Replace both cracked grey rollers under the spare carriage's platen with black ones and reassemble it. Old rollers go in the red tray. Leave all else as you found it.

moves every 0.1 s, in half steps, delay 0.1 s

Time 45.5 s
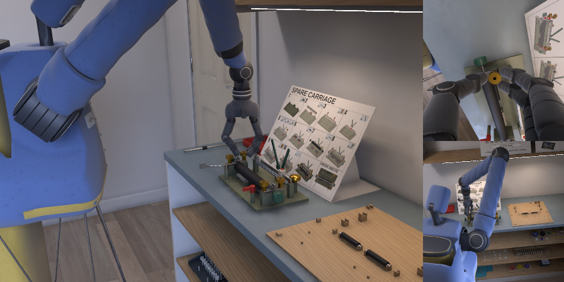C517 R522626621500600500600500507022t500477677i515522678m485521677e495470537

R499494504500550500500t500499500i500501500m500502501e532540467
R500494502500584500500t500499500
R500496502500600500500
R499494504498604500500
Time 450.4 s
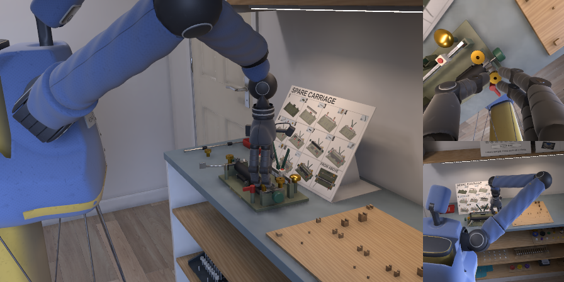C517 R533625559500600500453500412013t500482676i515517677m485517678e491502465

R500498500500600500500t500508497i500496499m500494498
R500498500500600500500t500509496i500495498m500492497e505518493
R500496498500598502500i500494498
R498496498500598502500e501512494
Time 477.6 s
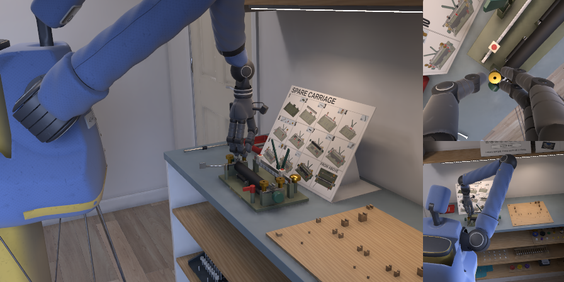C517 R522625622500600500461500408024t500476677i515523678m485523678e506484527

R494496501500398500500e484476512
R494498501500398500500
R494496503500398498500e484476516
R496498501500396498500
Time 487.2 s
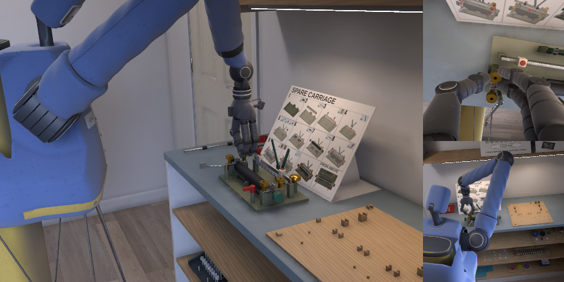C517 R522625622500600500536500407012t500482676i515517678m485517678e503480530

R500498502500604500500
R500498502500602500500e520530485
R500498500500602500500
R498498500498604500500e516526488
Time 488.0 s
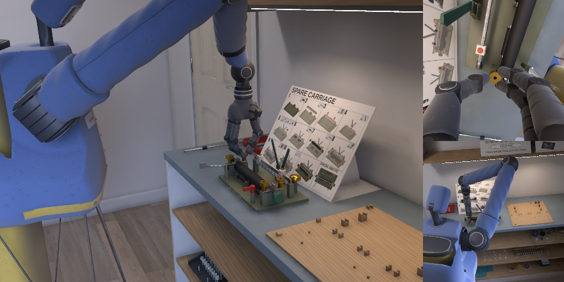C517 R523625622500600500410500456012t500482676i515517678m485516678e510490524

R498500500500602502500e514528488
R498498498498602502500
R496498499498602500500t500507497i500494498m500494498
R496500499500602500500e514528488
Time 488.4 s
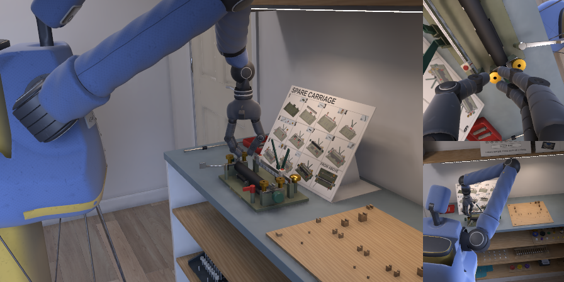C517 R523625621500600500407500537013t500482676i515517678m485516678e513496521

R496498501500598500500i500495498m500495498
R496498501500598502500e511524490
R496498501500600502500
R494498501500600500500
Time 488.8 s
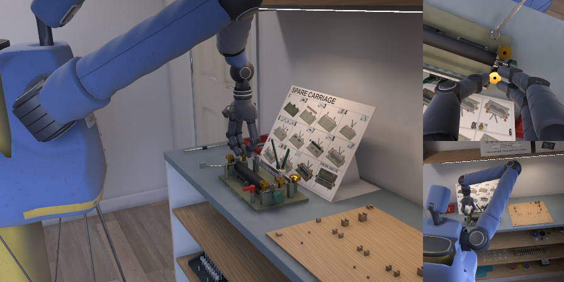C517 R522625621500600500446500584013t500481676i515517678m485516678e514500519

R494498501500600500500t500509496i500493497m500493497e511524492
R494498501500598502500t500510496i500492497m500492497
R494498503500598502500e509522495
R496498503500600500500t500507498i500494498m500494498
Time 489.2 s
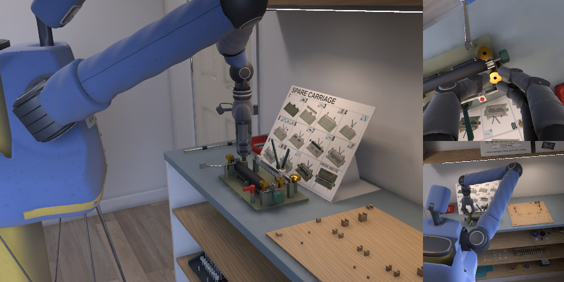C517 R522625621500600500524500597012t500482675i515517678m485517678e517505517

R496498503500600500500t500502500i500498500m500498500e510522497
R497498505500598500500t500499500i500501500m500501500
R496498503500574502500t500498500i500503500m500503500
R496500503500536500500t500497500i500504500m500504500
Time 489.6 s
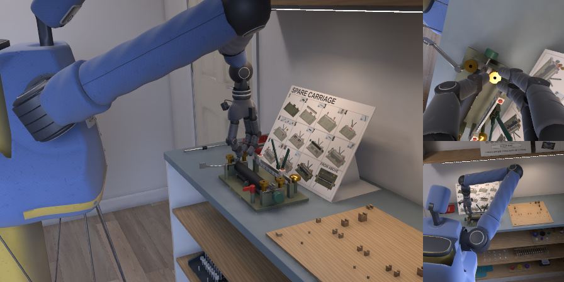C517 R521625621500600500581500559015t500480676i515518678m485518678e519509516

Rt500497500
Rm500502500
Ri500502500m500502500
R498496500500474500500t500499500m500502500e496494499
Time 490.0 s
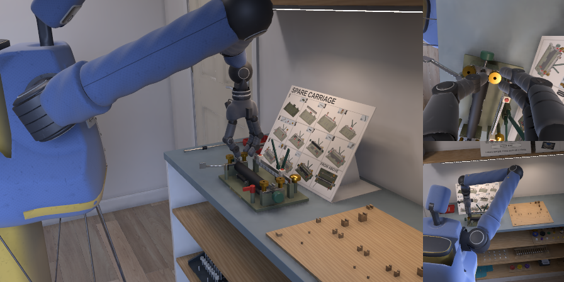C517 R521626621500600500585500552021t500477676i515521678m485521678e519510517

R500494500500436500500
R500494500500410500500i500501500e492482501
R500494500500402500500
R500494500500400498500t500499501e490480503
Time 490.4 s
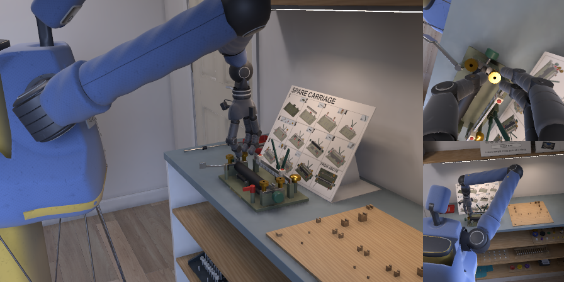C517 R521625621500600500560500580024t500477676i515523678m485523678e518507517

R500494500500402498500
R500496500500402500500t500499500e491482505
R500498502500400500500
R501498504500400498500e491482507
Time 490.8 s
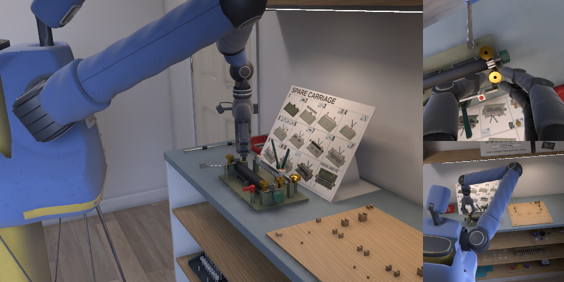C517 R522625621500600500493500600025t500476677i515523678m485523678e516502518

R498498502500402498500
R499496504500400500500e491480507
R501496504500400500500
R501498504500402498500e491480509
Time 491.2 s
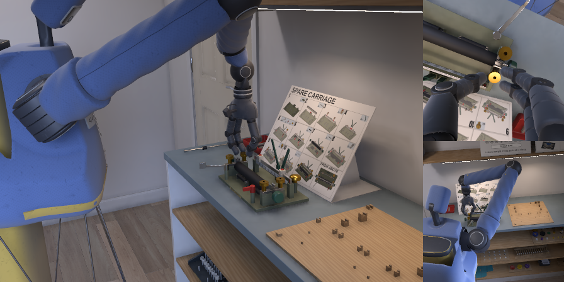C517 R523624621500600500423500564025t500475676i515523678m485523678e513497520

R498500502500402498500
R497498505500400498500e489480510
R497496505500398500500
R497496505500396500500e488478512
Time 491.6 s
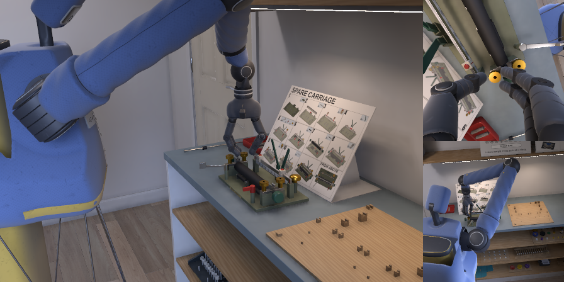C517 R523625622500600500400500498025t500475676i515523678m485523678e511492523

R497496505500396500500
R496498503500396498500e488476512
R497500505502398498500
R496500503502396500500e488478512
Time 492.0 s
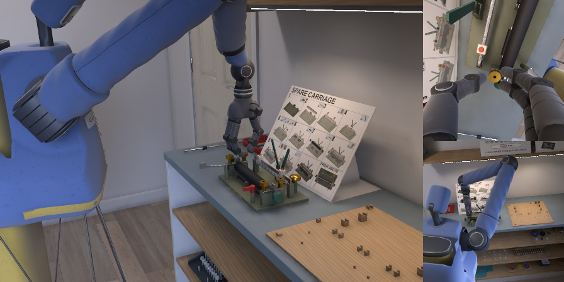C517 R522625622500600500429500430025t500475676i515523678m485523678e508487525

R494500503500396500500t500504500i500495500m500494500
R494500503500396498500
R494502503500404498500t500504500i500495500e488484512
R496500501500440500500t500499500i500499499m500499499
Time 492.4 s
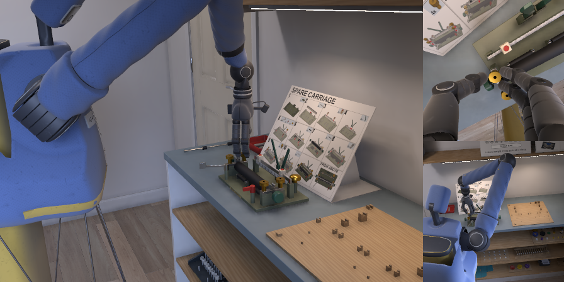C517 R522625623500600500495500400018t500479676i515520679m485518678e505482529

R498498502500476500500t500502499i500497499m500498499
R498498502t500506498i500494498m500495498
Rt500510496i500492497m500492497
R498498502500508500500t500507498i500494498m500494498
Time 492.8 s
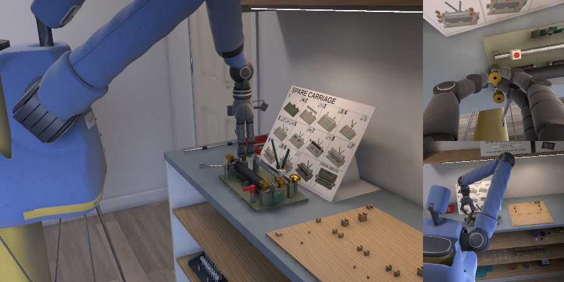C517 R522626622500600500514500401014t500481676i515518678m485517678e504482529

R498498502500542500500
R500498502500580500500e516522486
R500498502500600500500i500494498m500494498
R500498500500604500500t500507498i500493498m500493498e518528485
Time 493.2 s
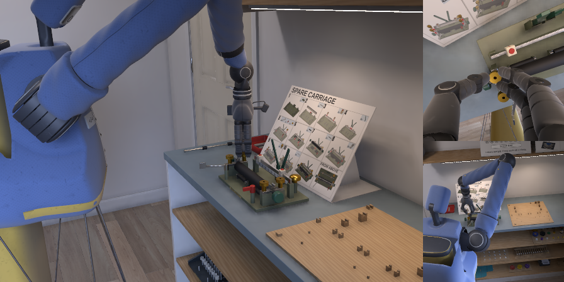C517 R522626622500600500476500403013t500481676i515518678m485517678e507485527

R500498500500604500500t500508497i500492497m500492497
R500498500500604502500t500509496e516528486
R500498500500602502500t500510496i500492497m500492497
R500498500500604500500
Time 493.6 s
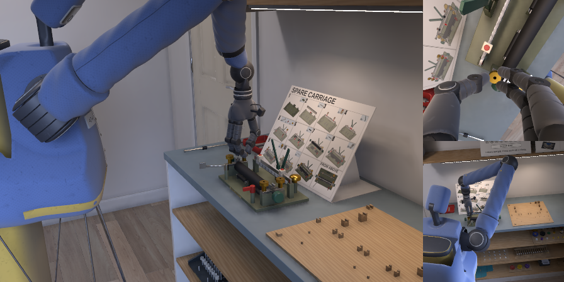C517 R523626622500600500416500445012t500482675i515517677m485516677e510490524

R498498498498604500500e514526488
R498498498498602500500
R498498498498600500500e513524490
R498498498500598502500
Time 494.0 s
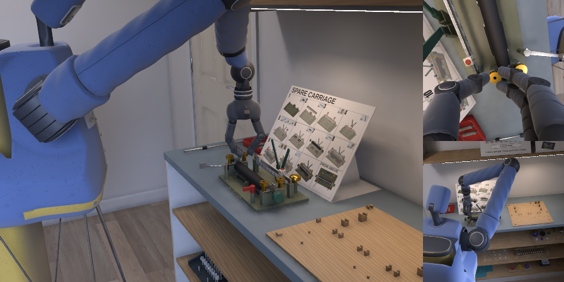C517 R523626622500600500401500516012t500482675i515517677m485516677e512495521

R496498499500600502500e512526488
R496498499500600500500
R496498499498600500500e511522492
R496498501500600500500
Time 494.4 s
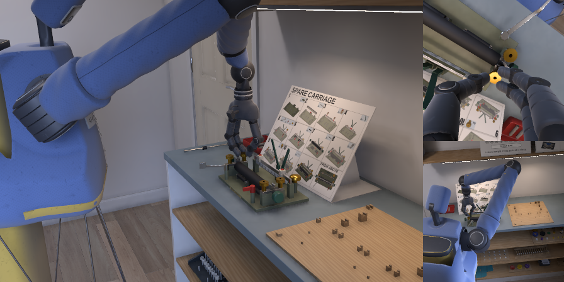C517 R522626621500600500436500577012t500482675i515517677m485516677e514500519

R494498501500600502500e511524490
R494498501500598502500
R494498501500598500500
R494498501500600500500e509522495
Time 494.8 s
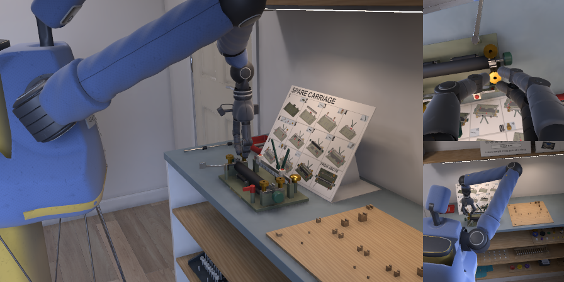C517 R522626621500600500502500600012t500482675i515517677m485516677e517505517

R494498503500600500500
R496498503500600502500
R496500503500600502500t500507498i500495499m500490497e509524495
R498500502500582500500t500508497i500495499m500488496
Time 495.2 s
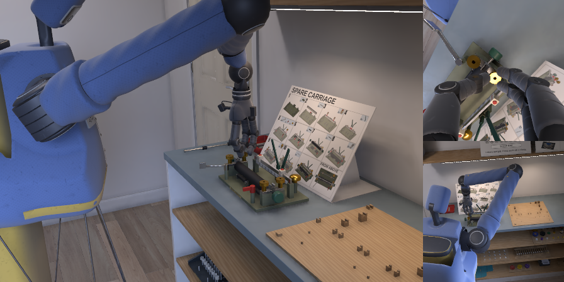C517 R521625621500600500567500574011t500483675i515514677m485517678e518508516

R498500502500544500500i500496499m500489496
R498502500500514500500
Rt500504499i500499500m500493498
Rt500501500i500502501m500495499
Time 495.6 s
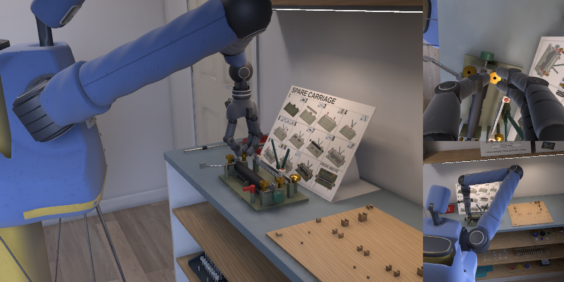C517 R521625622500600500586500552010t500483675i515514677m485516678e519509516

R498500500i500501500m500497499
R498496500t500501500i500499500m500499500
R498492500t500499500i500500499m500501500
R498486500t500498500i500502500m500503500e492482499
R498478502t500496500i500503500m500504500e482462505
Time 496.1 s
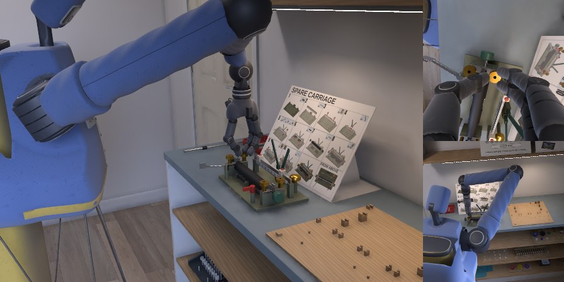C517 R521625621500600500586500552013t500481676i515516677m485517678e518509516

R496470503t500495500i500507501m500506500e479454505
R496470503i500507501m500505500e484468500
Rt500497501
Rt500498501i500503500
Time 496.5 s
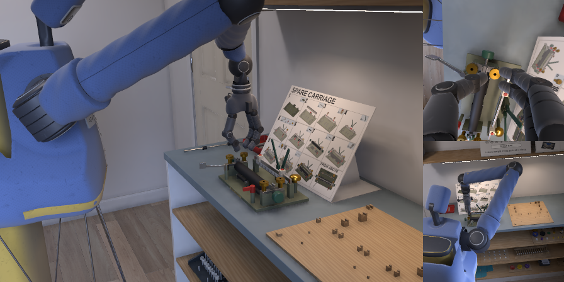C517 R521619622500600500585500552024t500476676i515522678m485523678e514500517

hold
Rt500499500i500501500
Rt500497501i500503501m500503501
R496496501t500482505i500517505m500517504
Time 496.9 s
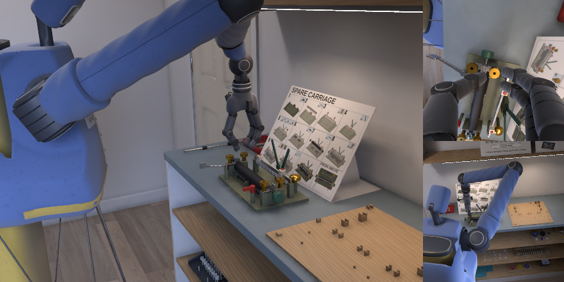C517 R521620621500600500586500552027t500475677i515524678m485524678e514500517

Rt500464506i500541505m500541505
Rt500447501i500551501m500551501
R498498502t500454496i500546496m500546496
Rt500471495i500531494m500531494
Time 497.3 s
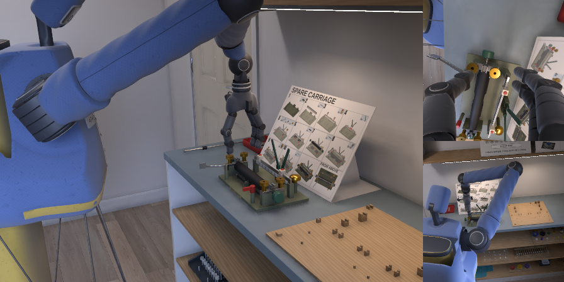C517 R521619621500600500585500552114t500431682i515567683m485568683e514500517

Rt500484496
Rt500491497
hold
R495498507500490500500t500507500i500493500m500493500
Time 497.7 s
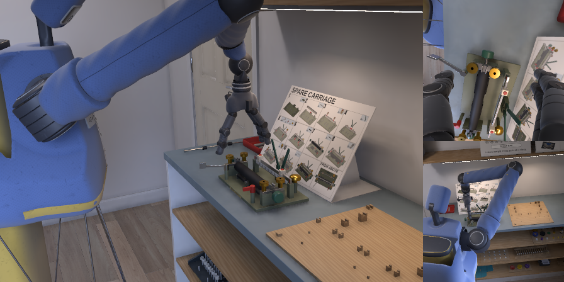C517 R521619621500600500585500552152t500408677i515590678m485590678e514500517

R493498519500472500500t500512500i500488500m500488500
R489498534500452500500t500512500i500488500m500489500
R484498545500432498500t500510499i500489499m500490499e499484547
R481498553500418498500t500507500i500489500m500489500e496480555
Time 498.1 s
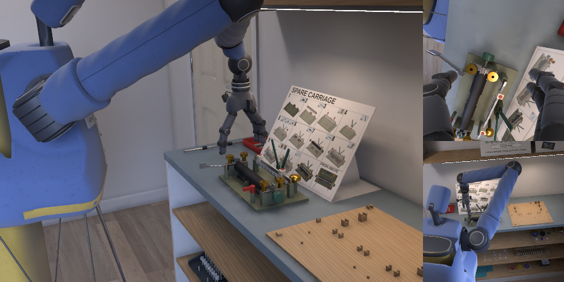C517 R520619626500600500570500571135t500420677i515577678m485578678e514499523

R482496555500414498500t500506500i500489500m500489500e496480557
R484496555500414500500t500506500i500488500m500488500e496484555
R484498555500414500500t500507500i500488500m500489500e494484555
R481500553500414500500t500508500i500488500m500489500e494486555
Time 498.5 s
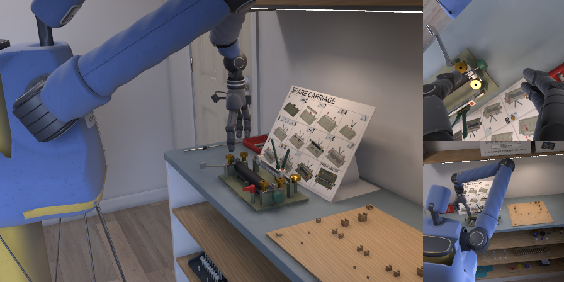C517 R517619637500600500516500599113t500428677i515563678m485564678e513494536

R482498555502414500500t500508500i500488500m500488500e492484554
R482496555502416500500t500509500i500488499m500488500e490482554
R482498555502414498500t500509500i500488494m500488496e486482557
R482498555502414498500t500509500i500488488m500488490e486484557
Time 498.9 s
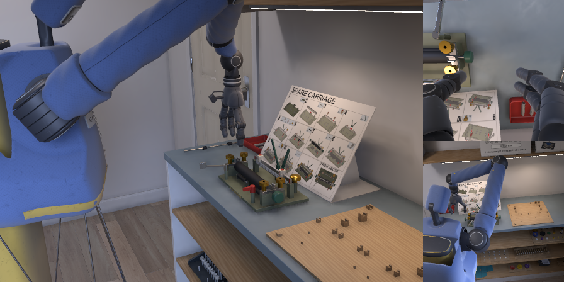C517 R514620647499600500462500593092t500437677i515551678m485552678e511490545

R482498555500412500500t500509500i500487484m500488485e484484557
R482498555500412500500t500509500i500489488m500489486e482482559
R482498555502414500500t500511493i500490493m500489491e478482560
R482498555502416500500t500512489i500491498m500490496
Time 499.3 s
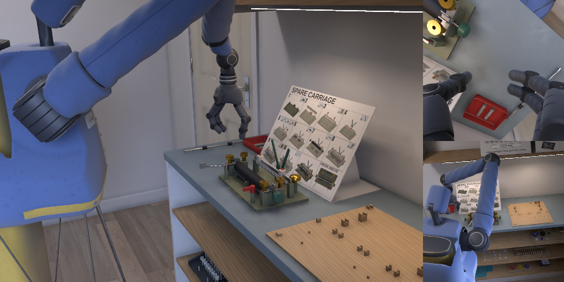C517 R511620658500600499415500552064t500448677i515534662m485536664e507486558

R482498555502414498500t500512484m500490499
R482498555502414498500t500512488i500495500m500495500e472482559
R482498555500414500500t500510492i500495500m500495500e468480561
R482498555500414500500t500508497m500496500e467482561
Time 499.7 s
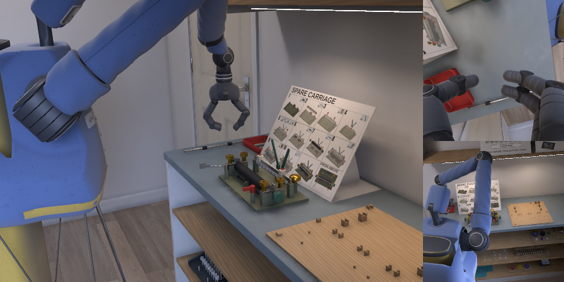C517 R507620670500600500401500485036t500466660i515524660m485524660e499480573

R483498553502414498500t500506499i500497500e468484557
R482498555502412498500t500505500e466484558
R482496555502414500500t500502500e464484558
R482500555502414500500t500503499i500498499m500498499e460486560
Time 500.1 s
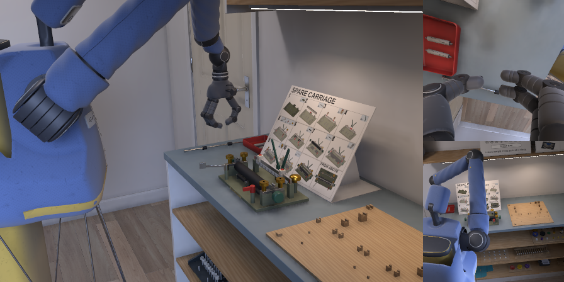C517 R504620682500600499428500430025t500473658i515521660m485521660e491476586

R484498555502414500500t500501500i500499500m500499500
R481498553502414500500t500503499i500497499m500498499
R483498553502414500500t500502500i500501500m500501500e482508545
R483500549502418498500t500502500i500499500m500499500e497520537
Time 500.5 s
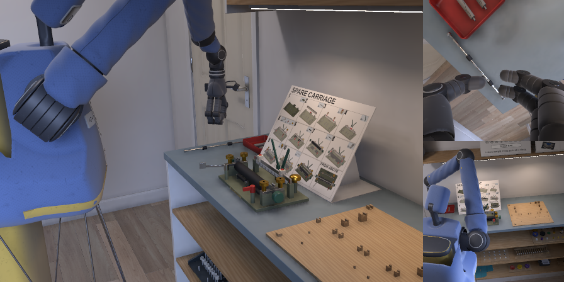C517 R500620693500600500483500402021t500476658i515519660m485519660e484474598

R486502544502424500500t500502501i500501501m500501501e505526532
R489504534500440500500e500518526
R491508522500462500500i500501500e505518520
R492518513502482498500e518526512
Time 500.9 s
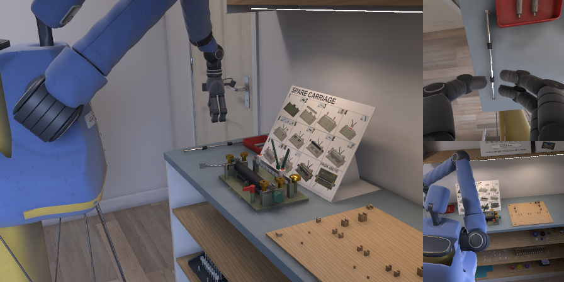C517 R498621701499600500528500404020t500478658i515520660m485520660e483477602

R497530507e529536506
R498532502500498500500e525534506
R498518500
hold
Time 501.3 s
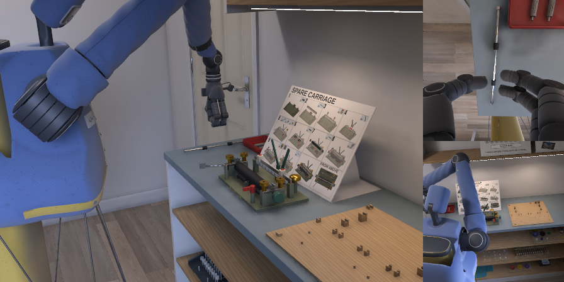C517 R498626703500600500536500407020t500478659i515520660m485520660e487483605

hold
hold
hold
hold
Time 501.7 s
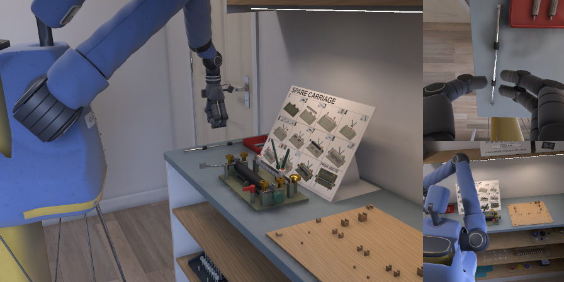C517 R498627703500600500537500407020t500478659i515520660m485520660e487483605

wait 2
R498496498
hold
R500498498
hold
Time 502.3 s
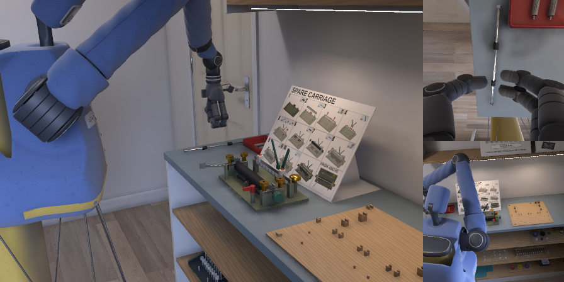C517 R498627702500600500537500407020t500478659i515520660m485520660e487483605

hold
R500512498
R504526497
R504532497e521528505
